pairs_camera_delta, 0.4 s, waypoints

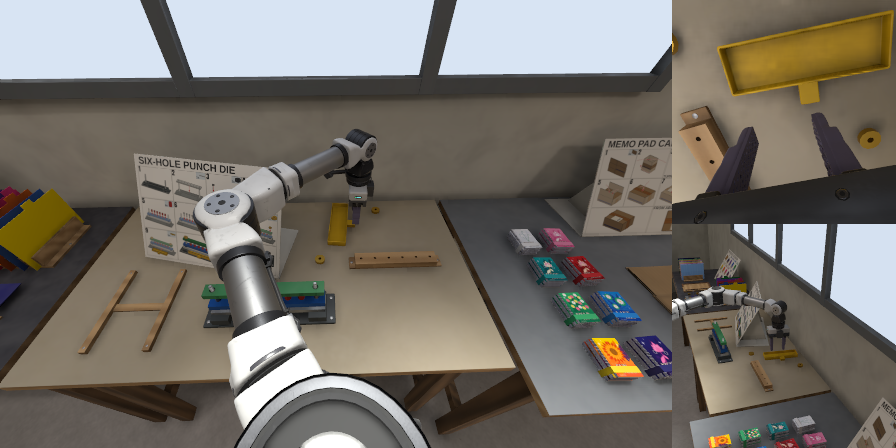R 60 -32 776, 0 72 70, 3 -70 72, 53. Base. Camera 613, 0 -71 -71

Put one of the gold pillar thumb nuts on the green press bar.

position x=+82 y=-44 z=+102 rotation rx=+1.0 ry=+1.2 rz=+1.2 | base forward=+0 left=+0 turn_left=+0.0
